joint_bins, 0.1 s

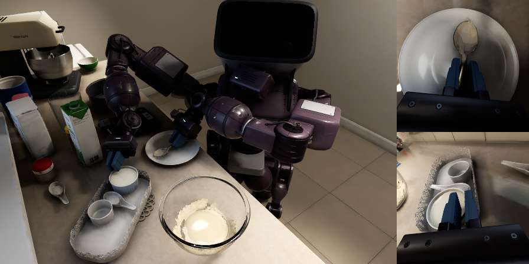R joints 91 135 -61 136 -8 -30 -46, 695 -427 74, 97 4 -24, 1 -99 -17, 10. L joints 149 15 -77 113 -124 84 -91, 502 -276 34, 50 -49 -72, -70 -71 0, 14. Torso joints 26. Camera 1263 -44 680, -78 -15 -60, -19 98 -1

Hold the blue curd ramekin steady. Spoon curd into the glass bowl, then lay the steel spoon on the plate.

128 128 128 128 128 128 128 71 128 128 128 128 128 128 128 97 128
